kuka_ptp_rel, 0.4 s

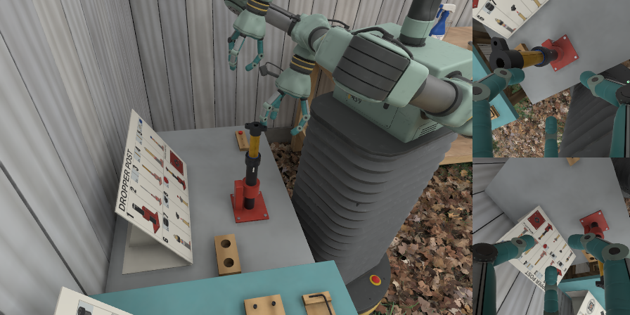R joints 113 63 -70 134 -127 143 102, 354 -303 410, 29 -7 -95, -9 99 -10, 50, tips 0 -33 146, 29 16 146, -29 16 146. L joints 114 -5 -89 117 -121 110 -28, 344 -94 321, 34 3 -94, -37 -91 -17, 83, tips 0 50 147, 44 -20 146, -43 -25 147. Torso joints 337. Base. Camera 797 452 799, -38 -65 -66, -87 49 3

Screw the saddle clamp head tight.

R: PTP_REL {A1 -0.06, A2 0.30, A3 -0.02, A4 -0.03, A5 0.00, A6 -0.13, A7 -0.24}
R: GRIP(50.0)
L: PTP_REL {A1 -0.12, A2 2.52, A3 -1.98, A4 -2.65, A5 -0.03, A6 -1.81, A7 -4.40}
L: SET_index({index_x -0.9, index_y -2.4, index_z -0.2})
